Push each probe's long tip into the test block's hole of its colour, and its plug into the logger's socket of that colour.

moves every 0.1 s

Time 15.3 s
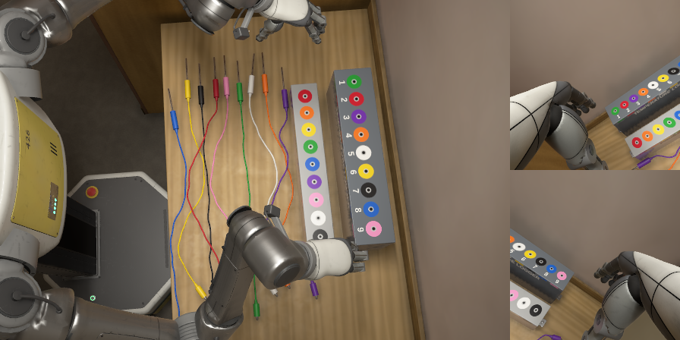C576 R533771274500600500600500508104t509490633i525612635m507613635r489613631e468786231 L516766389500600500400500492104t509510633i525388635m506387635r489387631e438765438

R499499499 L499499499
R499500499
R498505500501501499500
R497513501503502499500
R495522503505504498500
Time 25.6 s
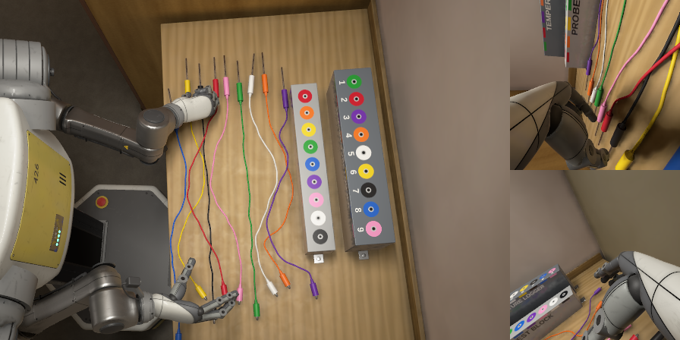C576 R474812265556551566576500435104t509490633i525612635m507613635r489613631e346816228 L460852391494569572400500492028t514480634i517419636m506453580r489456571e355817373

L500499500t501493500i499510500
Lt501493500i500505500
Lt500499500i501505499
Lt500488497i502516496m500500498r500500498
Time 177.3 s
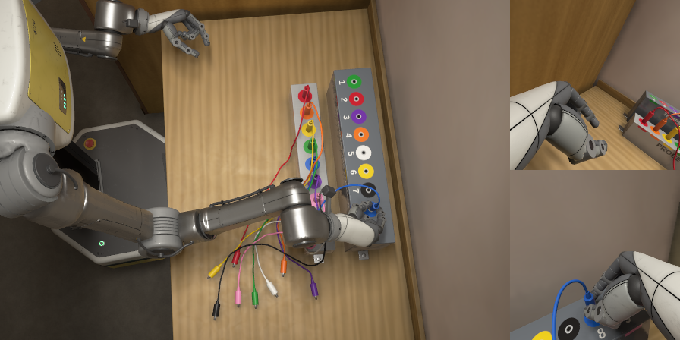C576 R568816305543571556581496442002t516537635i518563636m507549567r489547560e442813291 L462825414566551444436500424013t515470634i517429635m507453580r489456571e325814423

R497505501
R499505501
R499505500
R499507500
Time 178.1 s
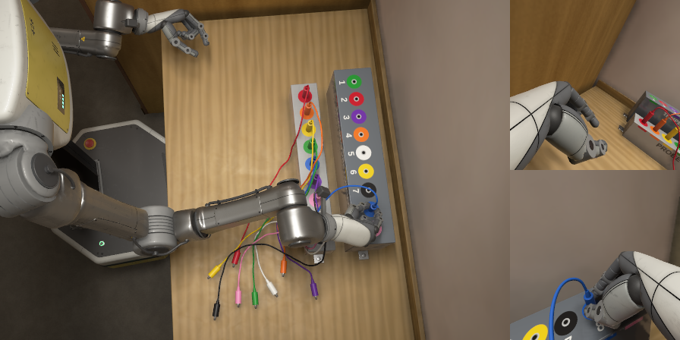C576 R567821306545570555581493442001t517538634i519563636m507549568r489547560e440815291 L461825415566550444436500424013t515470634i517429635m507453580r489456571e325814423

Rt504534484i505466482e498500497
Rt504535483i506465481
Rt504535483
Rt504530487i505469485
R500507500t501513496i501486495
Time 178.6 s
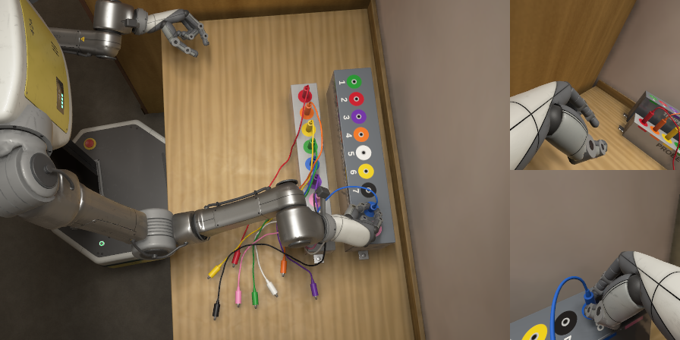C576 R567821306546570555581493442001t517539634i518563636m507549568r489547560e440814290 L461825415566550444436500424013t515470634i517429635m507453580r489456571e326813423

R499502500t500499500i499500500
R499501500i501500500
Rt500499500i501500500
Ri500500499
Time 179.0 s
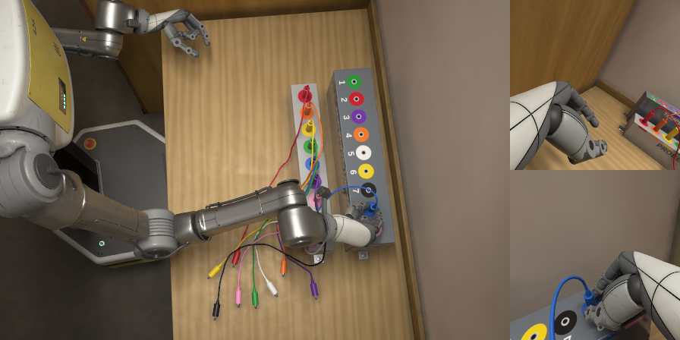C576 R567821306545570555581494442005t516536634i518565636m507549568r489547560e440815290 L462825415566551444436500423013t515470634i517429635m507453580r489456571e326814423

R498498499t500499500i500502500
R497494497t499495500i499506499m500500502r500499502
R494488494t499492500i499508499m500498504r500497506
R488481489499500500500t499495500i498505500m500498508r500497507
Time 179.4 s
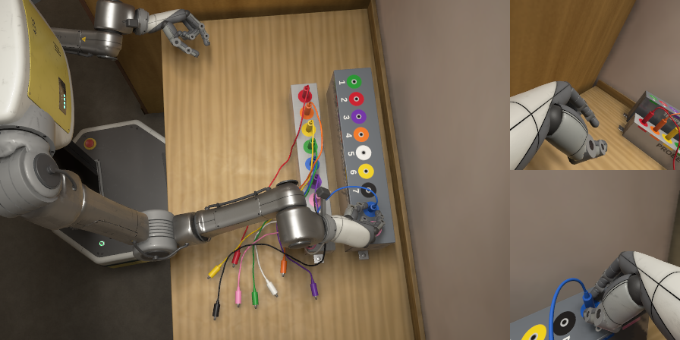C576 R566819304545570555581494442011t515532634i517570635m507548570r489546563e439815289 L462825415566551444436500424013t515470634i517429635m507453580r489456571e325813423

R483477484496499501500i499501500m500499504r500498507
R474477480491498504500m500501505r500499505
R466480477486497507500t500501500m499501504
R461486475483496508500
